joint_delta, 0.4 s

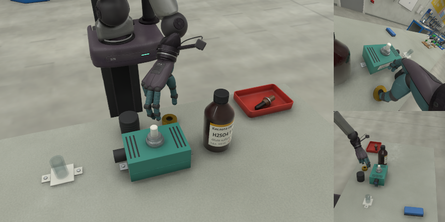R joints -16 23 13 126 104 -43 -34, 460 82 80, 17 8 -98, 61 -79 4, 75, tips 15 2 125, 24 91 125, 6 92 125, -10 40 66, -21 39 59. Torso joints 633. Camera 1085 -68 587, -76 19 -63, 26 96 -3

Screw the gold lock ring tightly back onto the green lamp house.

R495530532474578462355499t500500500i500500501m500500500r500500500l500500499
